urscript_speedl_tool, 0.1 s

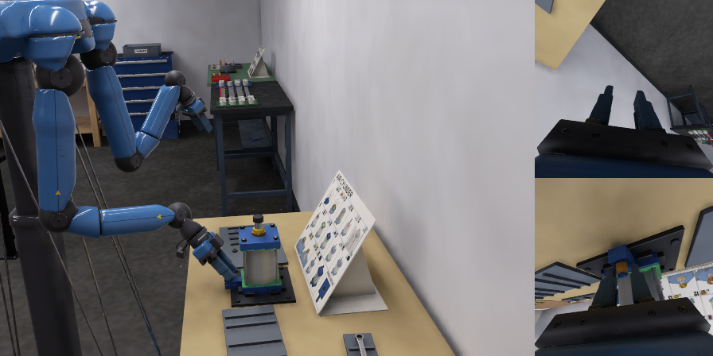R -134 787 1478, 62 77 -11, 17 0 98, 25. L -254 508 2111, 37 86 36, -69 0 72, 37. Base. Camera 843, -1 32 95, 100 3 0

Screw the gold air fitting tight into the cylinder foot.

speedl(in_tool([-0.001, 0.006, 0.001, -0.65, -0.01, -0.84]), a=5) # right
rq_move(187) # right
speedl(in_tool([0.000, 0.000, 0.000, 0.00, 0.00, 0.00]), a=5) # left
rq_move(155) # left
set_base([0.000, 0.000, 0.00])
